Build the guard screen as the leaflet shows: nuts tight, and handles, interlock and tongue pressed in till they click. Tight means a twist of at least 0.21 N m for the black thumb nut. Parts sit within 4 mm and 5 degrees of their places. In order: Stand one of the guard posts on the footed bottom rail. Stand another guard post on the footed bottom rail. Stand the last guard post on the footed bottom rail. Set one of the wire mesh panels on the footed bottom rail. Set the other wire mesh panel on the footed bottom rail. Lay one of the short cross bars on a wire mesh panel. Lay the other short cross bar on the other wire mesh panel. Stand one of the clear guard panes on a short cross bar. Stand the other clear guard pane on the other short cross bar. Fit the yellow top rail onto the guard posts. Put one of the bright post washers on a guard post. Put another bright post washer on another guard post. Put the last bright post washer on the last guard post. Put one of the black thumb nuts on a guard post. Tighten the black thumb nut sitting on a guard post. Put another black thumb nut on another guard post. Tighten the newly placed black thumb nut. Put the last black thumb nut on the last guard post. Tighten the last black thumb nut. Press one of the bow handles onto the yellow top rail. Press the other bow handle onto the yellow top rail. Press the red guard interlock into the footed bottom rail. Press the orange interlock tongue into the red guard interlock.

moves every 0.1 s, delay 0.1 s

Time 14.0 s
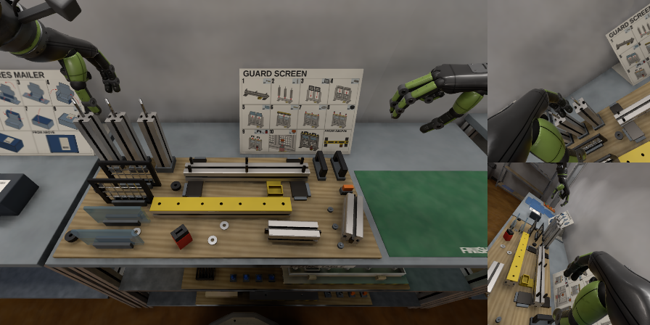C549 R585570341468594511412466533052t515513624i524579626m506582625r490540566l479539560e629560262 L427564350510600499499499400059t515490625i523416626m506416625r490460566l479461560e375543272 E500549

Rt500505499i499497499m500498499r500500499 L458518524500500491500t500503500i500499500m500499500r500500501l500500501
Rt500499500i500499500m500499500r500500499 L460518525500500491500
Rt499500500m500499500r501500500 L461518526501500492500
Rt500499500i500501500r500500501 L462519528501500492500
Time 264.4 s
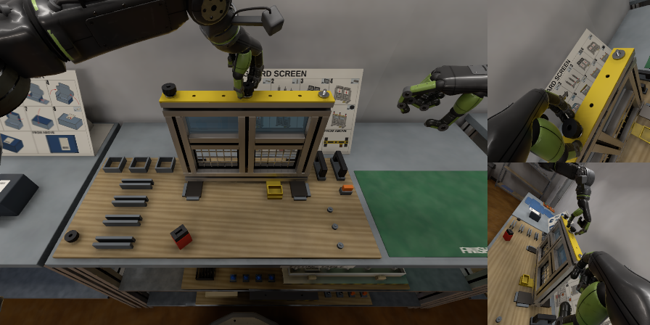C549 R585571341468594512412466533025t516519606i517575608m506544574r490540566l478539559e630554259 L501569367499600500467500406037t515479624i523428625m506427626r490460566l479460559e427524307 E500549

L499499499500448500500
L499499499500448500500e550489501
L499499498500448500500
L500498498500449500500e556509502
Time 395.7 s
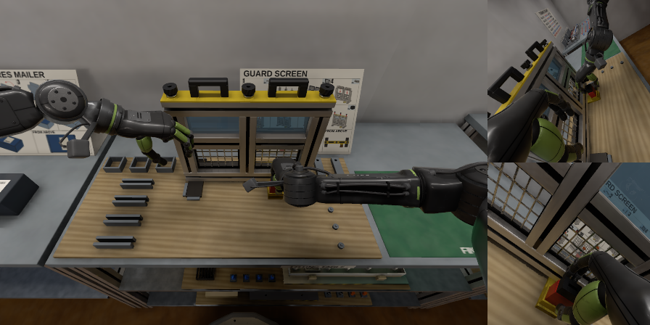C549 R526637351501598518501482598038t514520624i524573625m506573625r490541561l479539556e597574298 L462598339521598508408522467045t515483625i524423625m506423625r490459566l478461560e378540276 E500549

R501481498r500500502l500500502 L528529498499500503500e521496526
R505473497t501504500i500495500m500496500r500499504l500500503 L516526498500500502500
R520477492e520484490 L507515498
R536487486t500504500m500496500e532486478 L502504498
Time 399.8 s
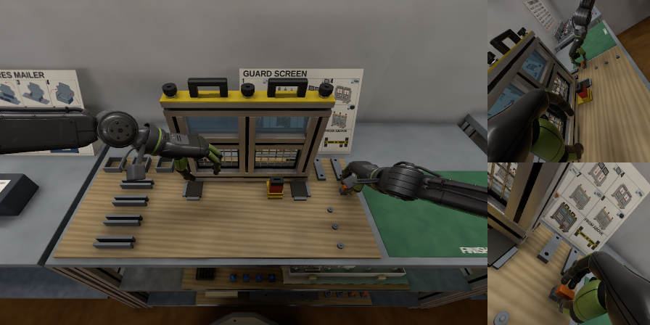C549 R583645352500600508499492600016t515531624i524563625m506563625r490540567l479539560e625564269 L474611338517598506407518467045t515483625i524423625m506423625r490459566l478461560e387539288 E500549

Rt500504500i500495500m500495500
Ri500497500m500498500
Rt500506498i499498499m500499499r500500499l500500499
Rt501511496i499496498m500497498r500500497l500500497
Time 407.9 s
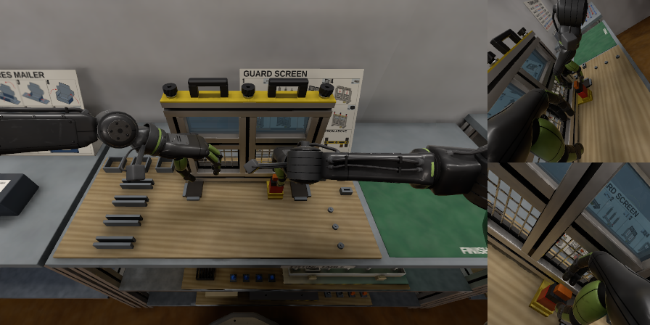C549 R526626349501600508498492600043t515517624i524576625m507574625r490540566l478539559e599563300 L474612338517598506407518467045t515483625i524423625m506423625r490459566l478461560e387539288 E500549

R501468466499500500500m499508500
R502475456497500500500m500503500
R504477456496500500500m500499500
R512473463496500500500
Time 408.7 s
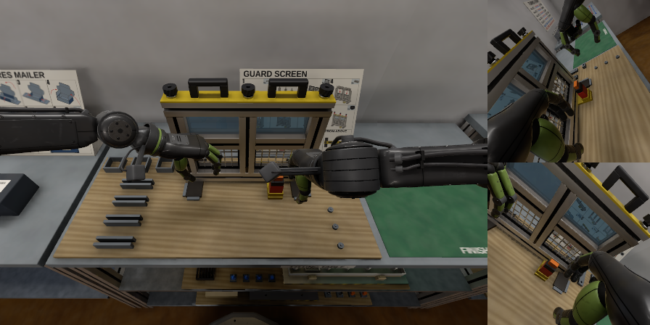C549 R532605322500600501498499600050t515514624i524579625m506580625r490541566l478539559e610554292 L474612338517598506407518467045t515483625i524423625m506423625r490459566l478461560e387539288 E500549

hold
hold
hold
hold
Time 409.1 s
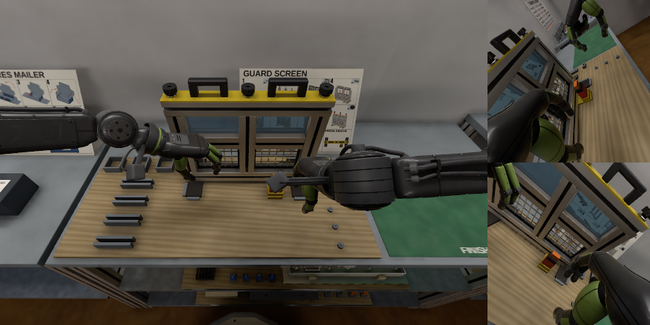C549 R533605319500600500498500600050t515514624i524579625m506580625r490541566l478539559e610553292 L474611338517598506407518467045t515483625i524423625m506423625r490459566l478461560e387539288 E500549

hold
hold
hold
hold
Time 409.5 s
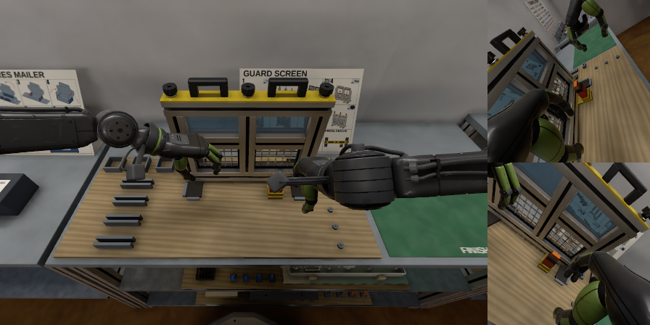C549 R533605319500600500498500600050t515514624i524579625m506580625r490541566l478539559e610553292 L474611338517598506407518467045t515483625i524423625m506423625r490459566l478461560e387539288 E500549

hold
hold
hold
hold
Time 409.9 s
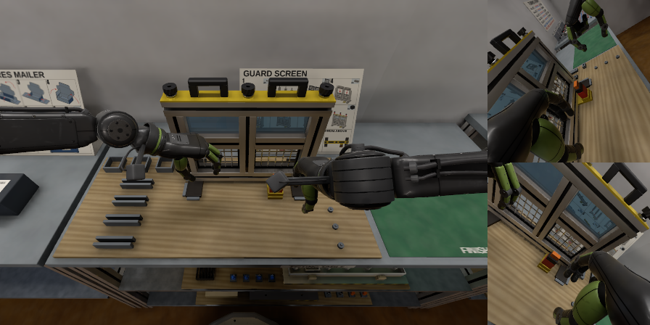C549 R533605319500600500498500600050t515514624i524579625m506580625r490541566l478539559e610553292 L474611338517598506407518467045t515483625i524423625m506423625r490459566l478461560e387539288 E500549

done
